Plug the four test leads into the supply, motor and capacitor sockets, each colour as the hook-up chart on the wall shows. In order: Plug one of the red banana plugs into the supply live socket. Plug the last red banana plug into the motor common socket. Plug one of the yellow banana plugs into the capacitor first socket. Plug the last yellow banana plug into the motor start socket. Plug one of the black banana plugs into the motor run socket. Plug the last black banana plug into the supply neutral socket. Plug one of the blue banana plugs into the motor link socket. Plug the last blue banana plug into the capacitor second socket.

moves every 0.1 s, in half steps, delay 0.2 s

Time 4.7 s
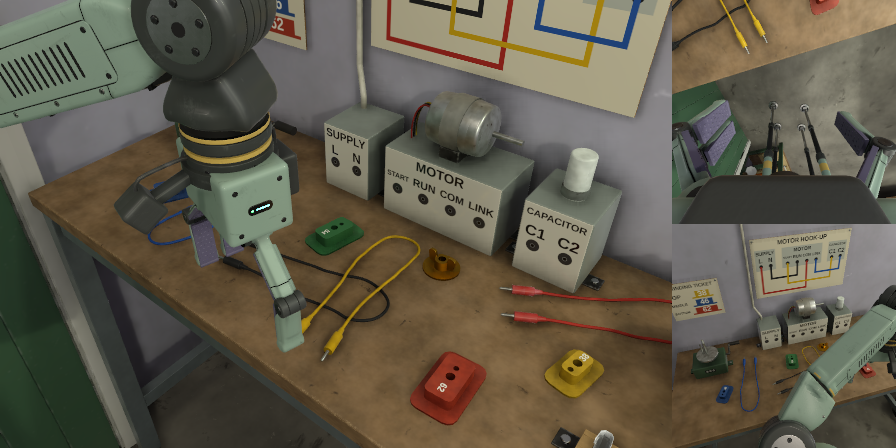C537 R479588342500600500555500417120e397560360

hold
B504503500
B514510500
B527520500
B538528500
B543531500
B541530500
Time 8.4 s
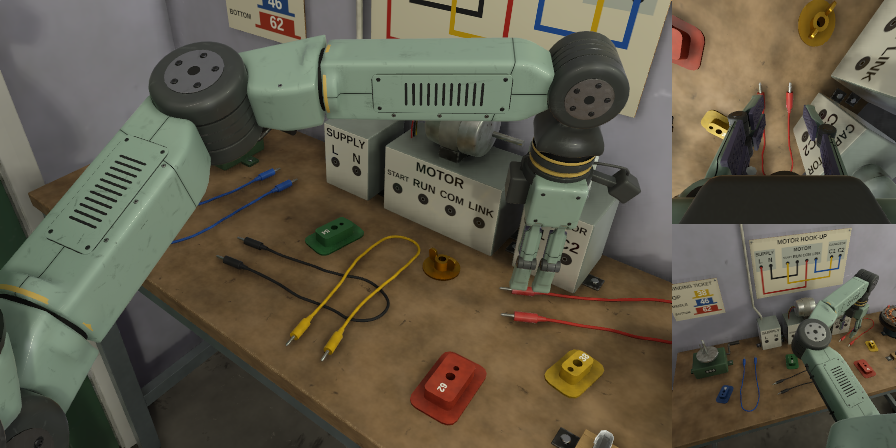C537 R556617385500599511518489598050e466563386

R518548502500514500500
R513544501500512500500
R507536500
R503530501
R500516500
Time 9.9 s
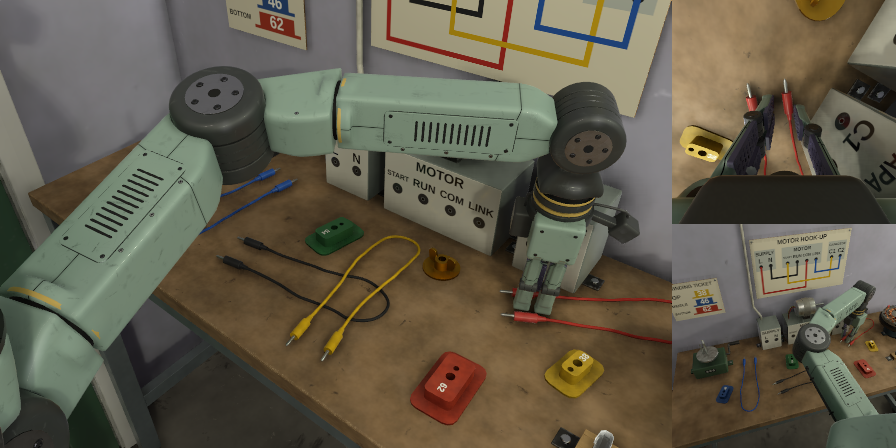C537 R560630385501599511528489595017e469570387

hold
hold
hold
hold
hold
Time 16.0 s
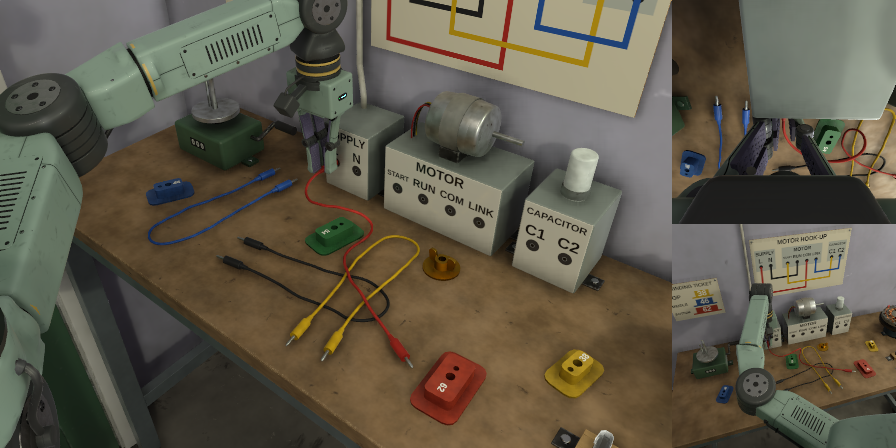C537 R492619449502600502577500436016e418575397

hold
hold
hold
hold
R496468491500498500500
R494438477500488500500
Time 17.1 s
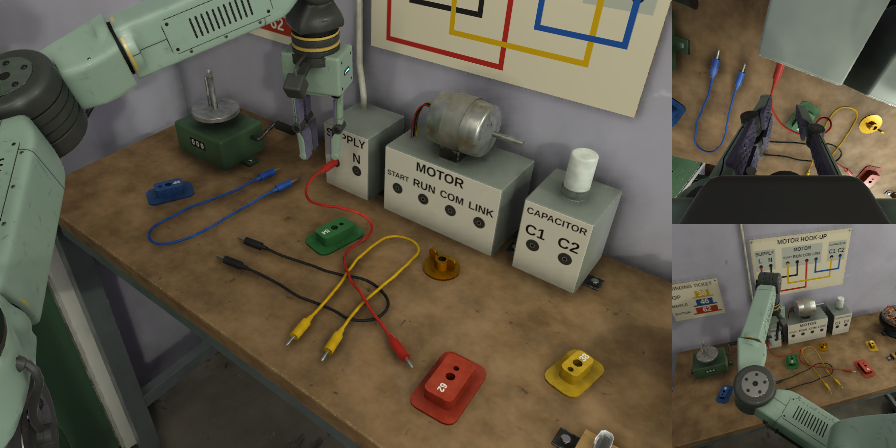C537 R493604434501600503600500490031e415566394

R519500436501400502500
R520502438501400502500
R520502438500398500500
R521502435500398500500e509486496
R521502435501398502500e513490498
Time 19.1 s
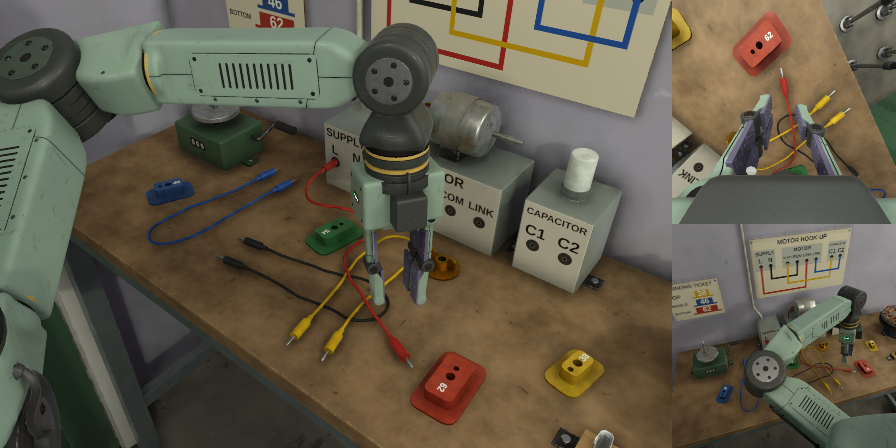C537 R514614368503600491406500465031e425562394

R503510493e503514505
R500500500500500500500e498502501
hold
R498502501
R496516508
R491534516
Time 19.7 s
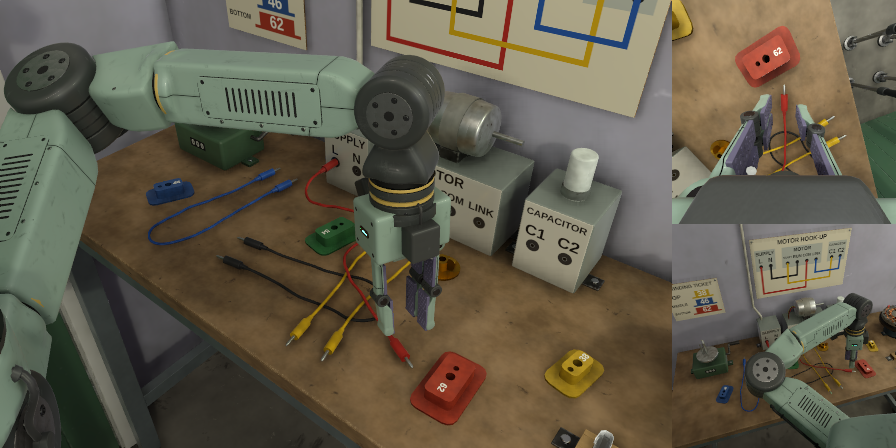C537 R515618365504599490409500459031e426566395

R492544517
R493544512
R498534504
R498528501
R500516500
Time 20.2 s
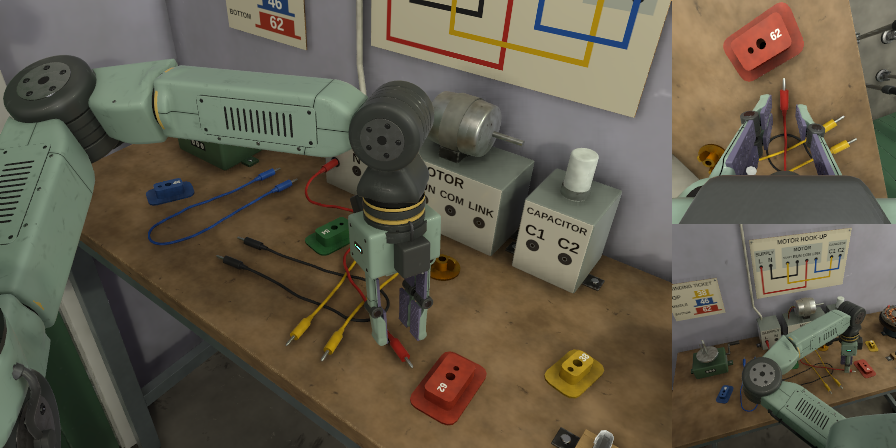C537 R514628368504599490409500459031e424571397

hold
hold
R500500500500498500470
hold
hold
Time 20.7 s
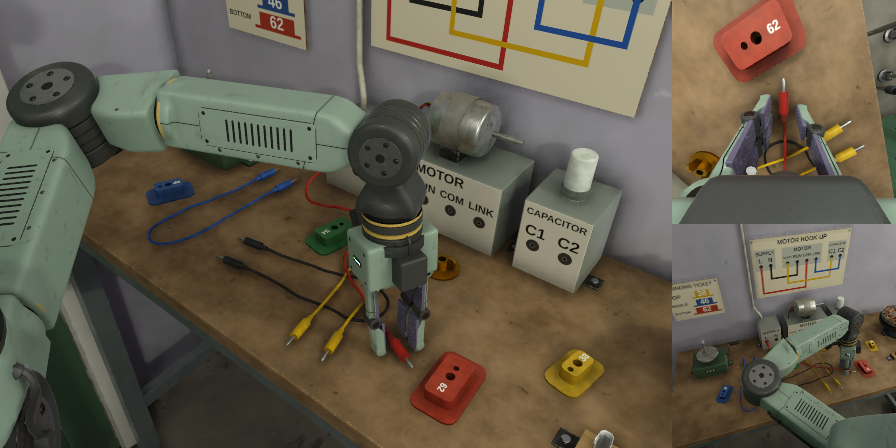C537 R514630368504599490409500458029e424572397

hold
hold
hold
hold
hold
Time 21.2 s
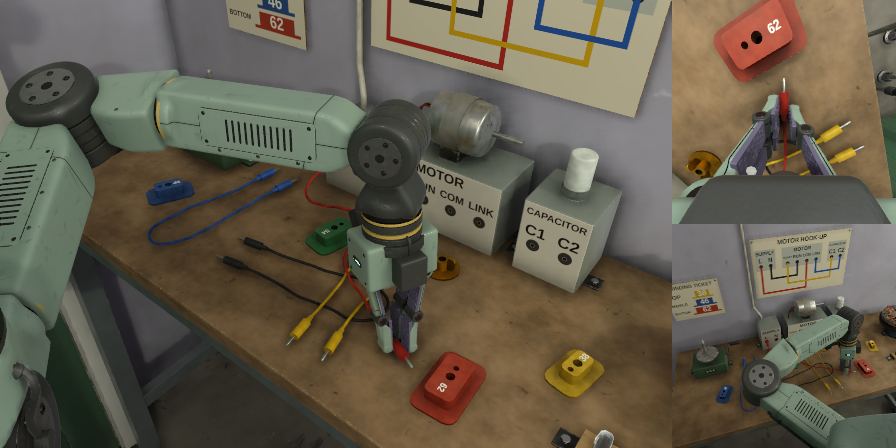C537 R514630368504599490409500458011e424572397

hold
hold
R502466503
R502430506500502500500
R502402506500510500500e503466491
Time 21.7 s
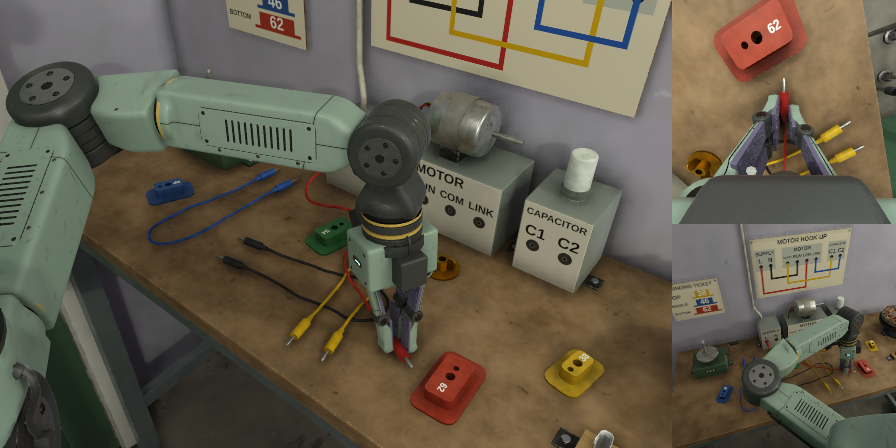C537 R514625369504599490409500458011e424570396

R503390508500522500500e510468490
R503402508500550500500e525480495
R502418506501578502500e536494500
R502434506501592502500
R502440506500596500500e537486494
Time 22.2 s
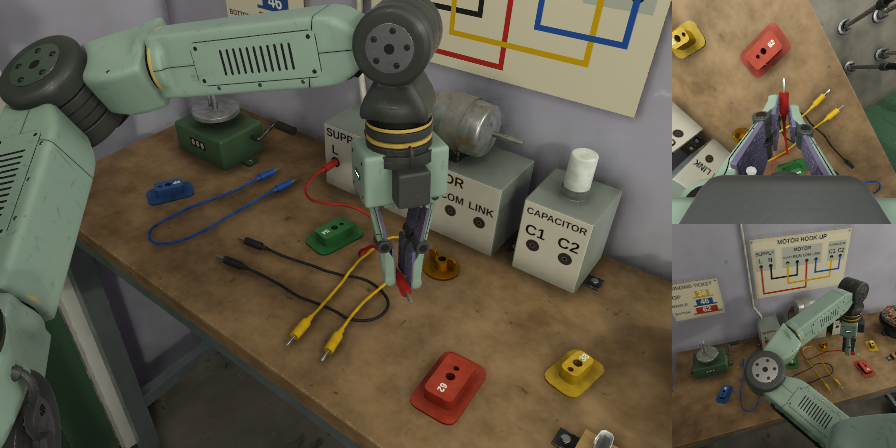C537 R514601370501599490400500492011e428564395

R501442509500596500500e531474489
R502444511501594502500e528466484
R505444518501596502500e528468484
R506444523500596500500e528470484
R509450530500594500500e517460479
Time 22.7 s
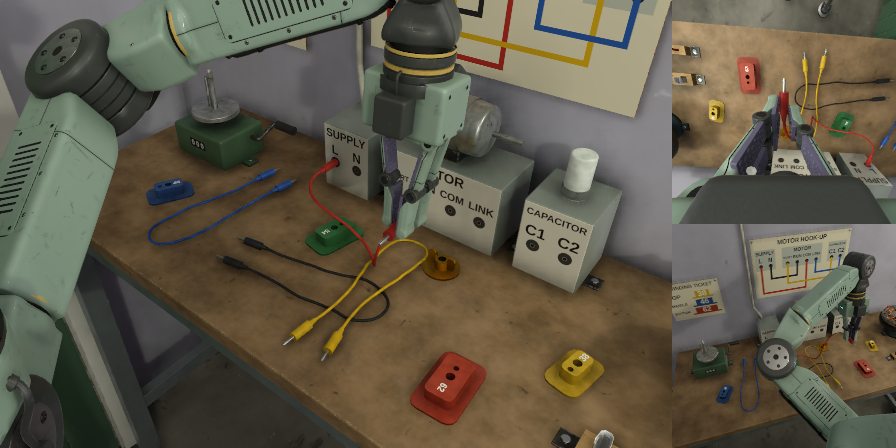C537 R515585373492599493432500574011e437558391

R512456535502594499500e510448472
R515464543502596499500e508452473
R516474552502598499500e510468479
R517486556500596500500e512486489
R518496558500596500500e512502499
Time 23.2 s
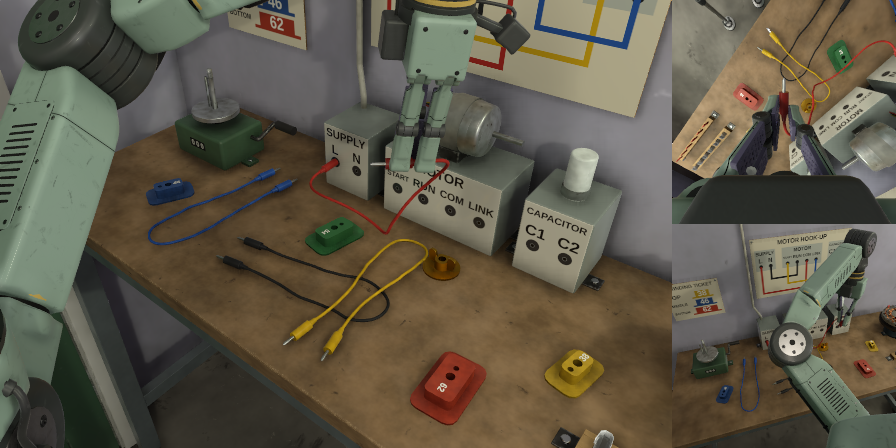C537 R519574386490599502523500597011e441547385

R519508557502594499500e511518509
R518518555502594499500e508530516
R518528551500596500500e504536519
R515536543500596500500
R513546533502594499500
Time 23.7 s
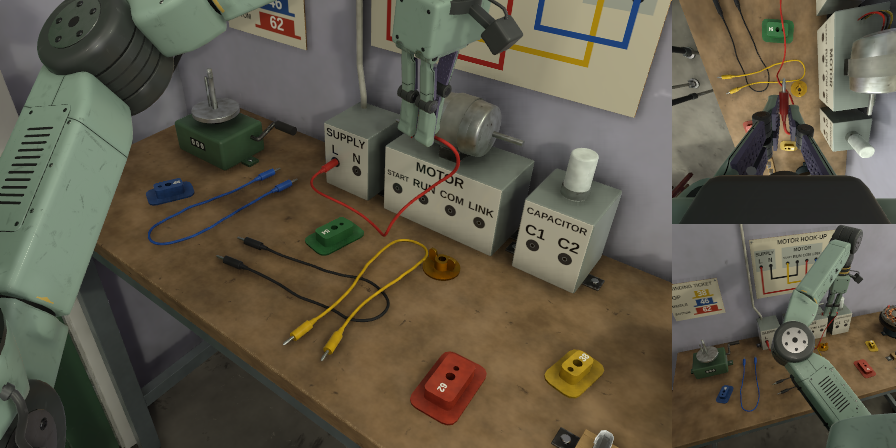C537 R524578400495599509590500543011e444552388

R511552527502594499500
R509556520500594500500e478534517
R509562513500594500500e473526514
R507576510500584500500
R506592508500572500500
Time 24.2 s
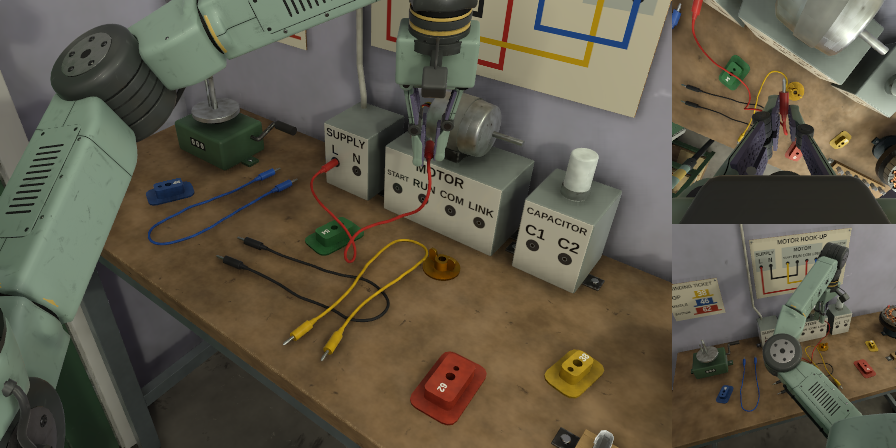C537 R526593406504599510591500459011e440562393

R508600509500542500500
R508592509
R508572509
R510552510
R506528505
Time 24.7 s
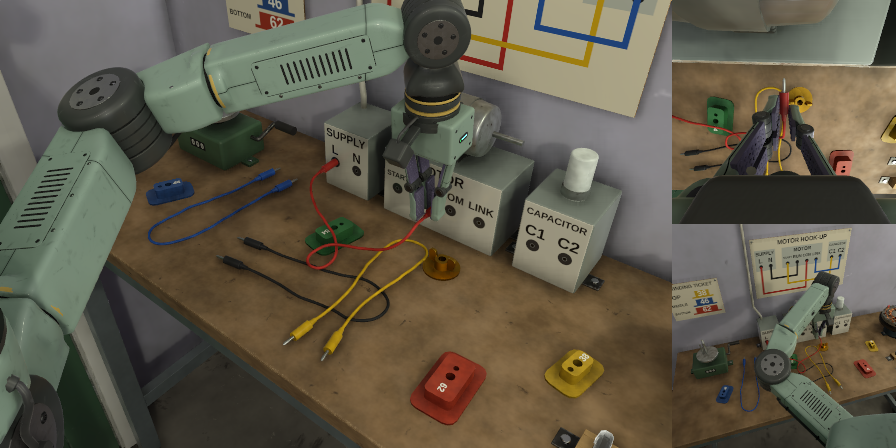C537 R528615408506599509578500437011e437576397

R502510503
hold
hold
R501498502500504500500
R503498505500506500500
R507500510
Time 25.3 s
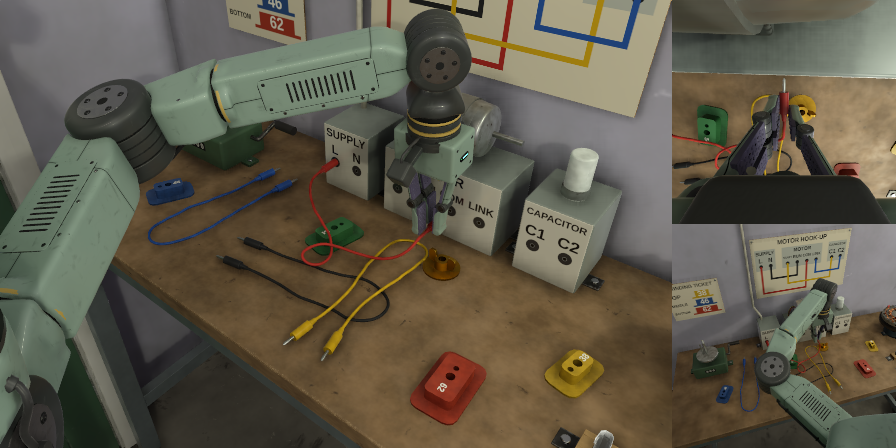C537 R529619410507599509577500436011e437577398

R510500510500502500500
R512500514
R513500515
R513500515501500497500
R512500514502500496500
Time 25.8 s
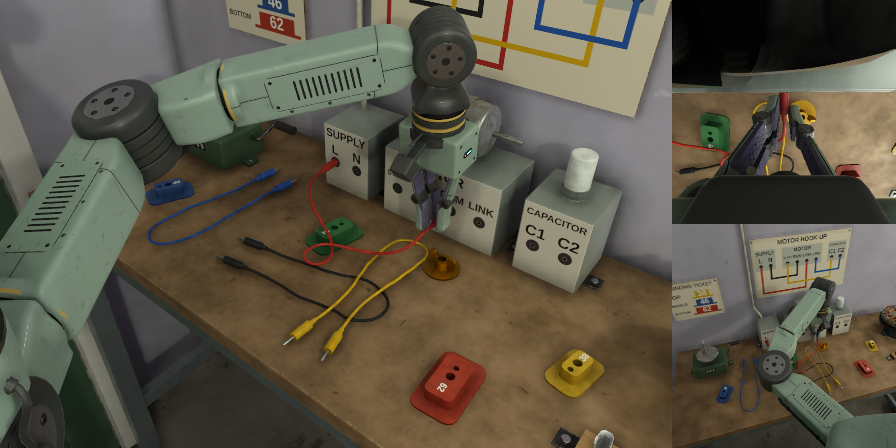C537 R532619412506599508576500435011e440578397

R512500514
R510500510
R510500510503500498500
R508500509
R503500505
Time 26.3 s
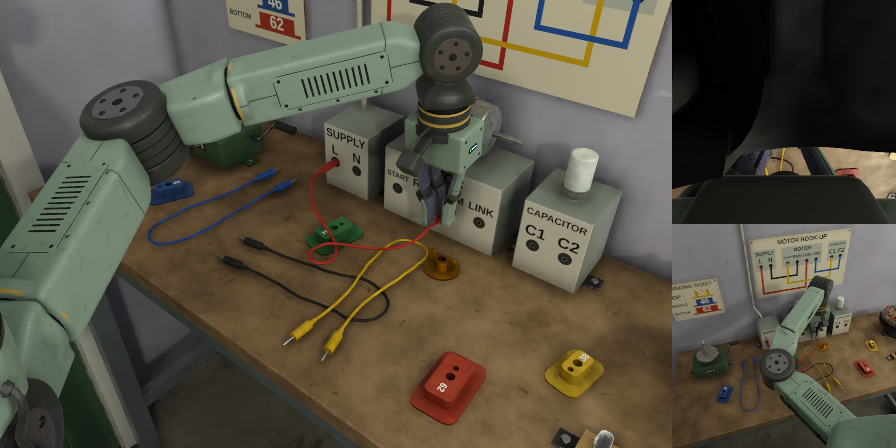C537 R533619414507600507576500435011e442578397

R501500502
R500498500502500499500
R499498498500500500500
hold
hold
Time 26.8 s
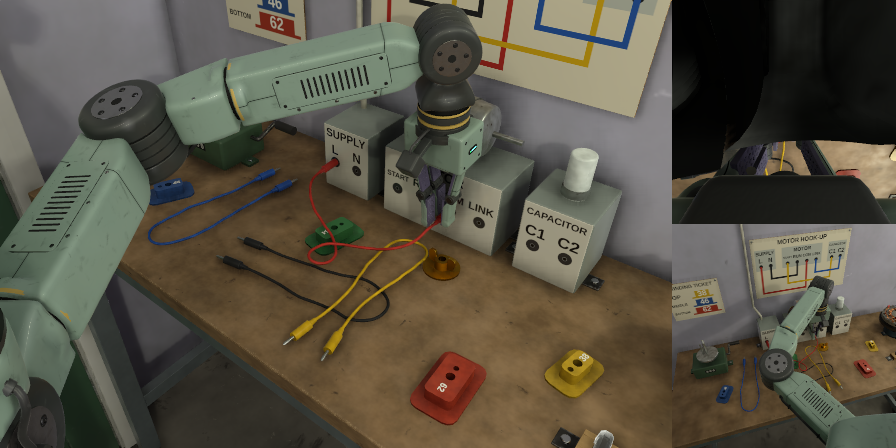C537 R533619414507599508576500435011e441577397

R499498498500500500519
hold
hold
hold
hold
